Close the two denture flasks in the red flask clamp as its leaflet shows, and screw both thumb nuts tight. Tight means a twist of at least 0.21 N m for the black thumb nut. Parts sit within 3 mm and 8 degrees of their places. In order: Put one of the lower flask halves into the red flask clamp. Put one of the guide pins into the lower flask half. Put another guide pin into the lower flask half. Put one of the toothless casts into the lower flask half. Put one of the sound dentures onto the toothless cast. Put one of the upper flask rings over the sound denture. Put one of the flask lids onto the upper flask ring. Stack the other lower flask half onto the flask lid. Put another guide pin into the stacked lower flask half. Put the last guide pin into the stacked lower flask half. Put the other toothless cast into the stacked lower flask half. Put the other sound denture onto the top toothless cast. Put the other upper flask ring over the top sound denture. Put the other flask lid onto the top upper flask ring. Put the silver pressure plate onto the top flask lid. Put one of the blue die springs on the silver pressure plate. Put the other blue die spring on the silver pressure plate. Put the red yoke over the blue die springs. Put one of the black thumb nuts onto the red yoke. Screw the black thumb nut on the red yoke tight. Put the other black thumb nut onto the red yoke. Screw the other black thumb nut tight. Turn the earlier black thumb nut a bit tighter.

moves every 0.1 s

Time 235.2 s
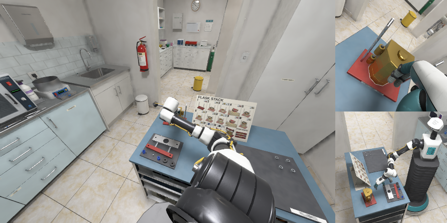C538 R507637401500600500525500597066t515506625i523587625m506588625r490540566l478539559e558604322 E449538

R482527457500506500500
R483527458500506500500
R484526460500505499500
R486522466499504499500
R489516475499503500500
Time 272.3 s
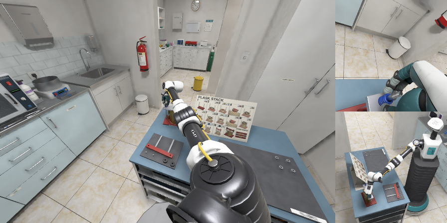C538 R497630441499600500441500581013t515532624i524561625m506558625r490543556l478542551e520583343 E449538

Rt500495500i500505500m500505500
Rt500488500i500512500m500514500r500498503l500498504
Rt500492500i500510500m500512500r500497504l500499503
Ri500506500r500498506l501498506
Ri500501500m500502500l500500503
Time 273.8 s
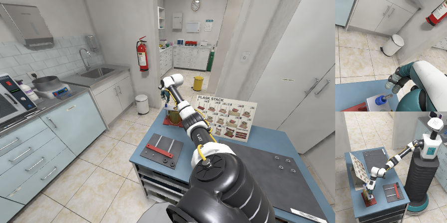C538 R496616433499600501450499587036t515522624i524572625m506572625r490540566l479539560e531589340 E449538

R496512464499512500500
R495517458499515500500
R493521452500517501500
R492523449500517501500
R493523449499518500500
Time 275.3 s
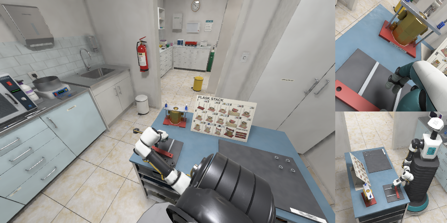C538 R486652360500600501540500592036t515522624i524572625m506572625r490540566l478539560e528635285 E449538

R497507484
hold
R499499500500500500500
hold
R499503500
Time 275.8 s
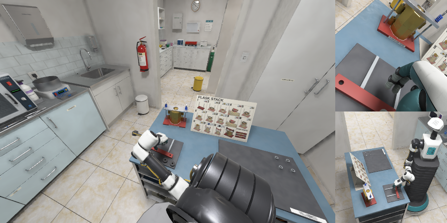C538 R486653358500600501543500590036t515522624i524572625m506572625r490540566l478539560e525636280 E449538

R498516500
R498529501
R499529501
R500522500
R499510499
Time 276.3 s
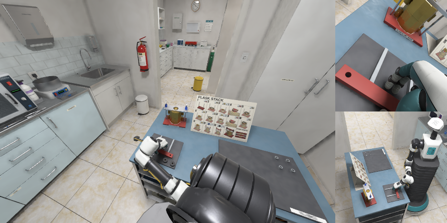C538 R485666358500600500543500590036t515522624i524572625m506572625r490540566l478539560e527636278 E449538

R499502499
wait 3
R500499499
R499499500
R499499501
R499499501
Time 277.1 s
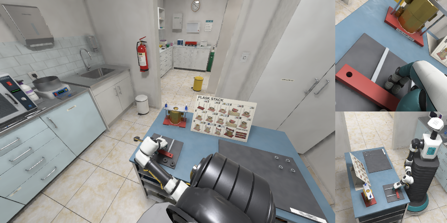C538 R485666359500600500543500590036t515522624i524572625m506572625r490540566l478539560e527636278 E449538

hold
hold
Rt500504500i500495500m500496500
hold
Rt500504500i500495500m500496500
Rt500503500i500495500m500496500
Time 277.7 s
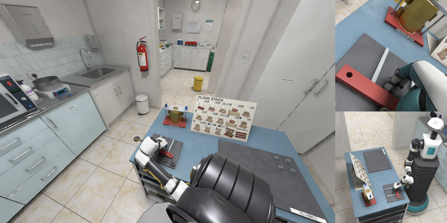C538 R485667359500600500543500590027t515525624i524567625m506568625r490540566l478539560e527636278 E449538

Rt500498500i500495500m500496500
Ri500495500m500496500
Rt500498500i499500500m500496500
Rm500496500
Rm500496500
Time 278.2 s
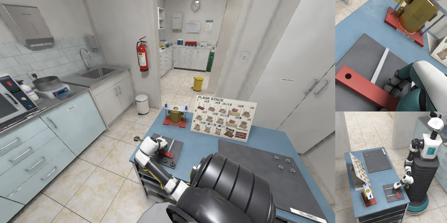C538 R485666359500600500543500590026t515523624i523564626m506562625r490540566l478539560e527636278 E449538

Rt501510498i500494498m500497498r500500499l500500499
Rt502522494i499487496m500492496r500500497l501500497
Rt503532489i498484494m500487493
Rt503529490i498485495r500500497l501501497
Rt503529490m499486494r500500497l501501497
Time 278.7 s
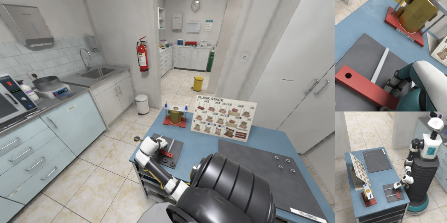C538 R485667359500600500543500590020t515526624i524561625m507562624r490540562l479539556e527636278 E449538

hold
Ri497485495r500500497l500500498
R499497500
R501487503r500501497l500500498
R503474508500499500500
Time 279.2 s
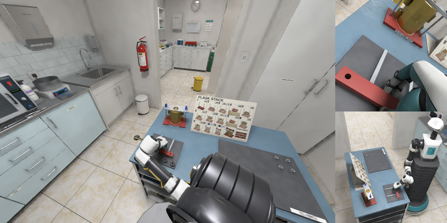C538 R486663360500600500543500590020t515526624i524561625m506561625r490540558l479540553e527636279 E449538

R508466520500498500500
R512464530500497500500t503530489r500501498l500501499
R516466538500497500500
R517469541500496500500
R518470542500496500500r499502499l500501499
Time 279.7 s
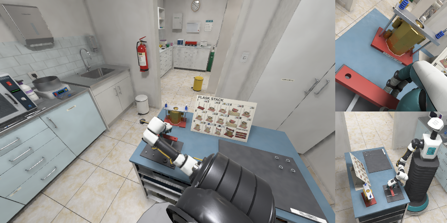C538 R493647378500600500537500593020t515526624i524561625m506561625r490542556l478541552e538628301 E449538

R517470542500496500500
R517470542500496500500
R517470542500496500500
R518470542500497500500
R518470542501497500500
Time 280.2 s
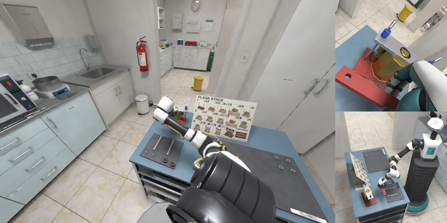C538 R503632402500600499531501595020t515526624i524561625m506561625r490543556l478542551e549610322 E449538

R518470542501496500500
R518470542501496500500
R518470542501496500500
R517472540501496500500
R514475534501497500500
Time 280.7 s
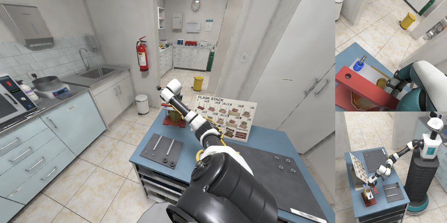C538 R513617425499600499524501597020t515526624i524561625m506561625r490543556l478542551e546597333 E449538

R511480526501497499500
R505489513
R501495503
hold
hold
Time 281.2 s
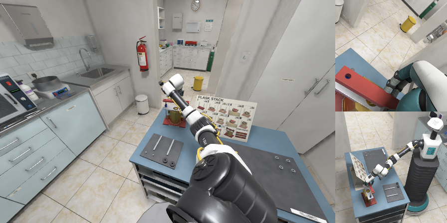C538 R515614430500600500521500598020t515526624i524561625m506561625r490543556l478542551e540593336 E449538

hold
hold
hold
R500498497
hold
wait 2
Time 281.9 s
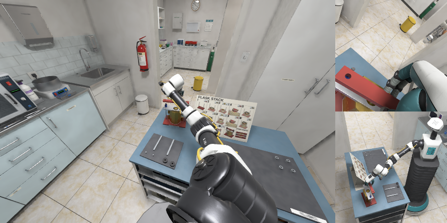C538 R515614430500600500521500598020t515526624i524561625m506561625r490543556l478542551e541594336 E449538

R502499508500501502500
R504502517500501503500
R503505516
R502507510501500501500
R501507504
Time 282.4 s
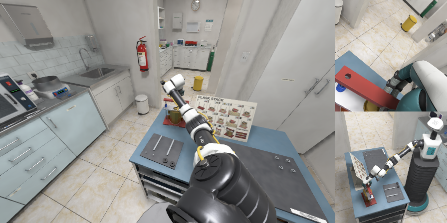C538 R516617437497600500522501597020t515526624i524561625m506561625r490543556l478542551e535592338 E449538

R501504500
R500501498
hold
Rt504529489i498484493m499487494
hold
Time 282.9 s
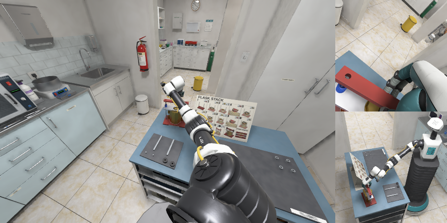C538 R516619437497600500522500597020t515526624i524561625m506561625r490543556l478542551e534593338 E449538

hold
hold
R501497497
hold
R501497498
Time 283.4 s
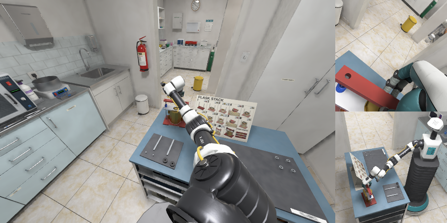C538 R516619437497600500522500597020t515526624i525561625m506561625r490543556l478542551e535593338 E449538

hold
R500497498
hold
R500501498
R500509498499501499500
R500515498
R500516498
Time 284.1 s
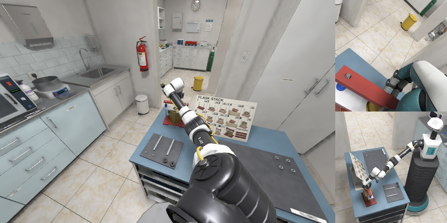C538 R516623437498600499523501597020t515526624i525561625m506561625r490543556l478542551e533594337 E449538

R500511498500500499500
hold
R500498498
hold
hold
Rt502516496i498492497m500493497
